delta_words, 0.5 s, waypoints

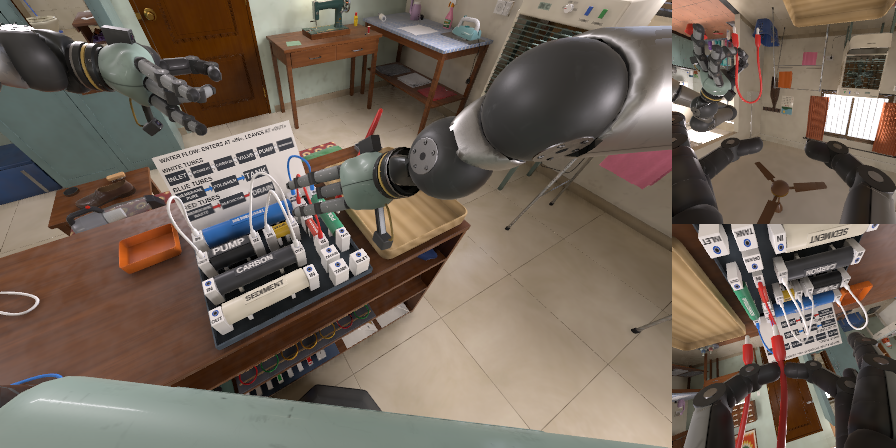R 2 307 328, -46 69 55, -86 -22 -45, 2, tips 0 -12 130, 23 78 145, 0 7 131, -23 78 145. L -188 163 423, 98 18 13, -14 1 99, 42, tips 0 31 129, 23 -103 129, 0 -29 130, -23 -102 129. Base. Head 6 50. Camera 1475, 0 77 63, 100 0 0

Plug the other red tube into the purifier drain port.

R left 8 down 67 away 17 cw 4 close 2t500506496i500499500m500491495r500499500 L right 0 open 1t500500500i500499500m500499500r500500500 B500500500
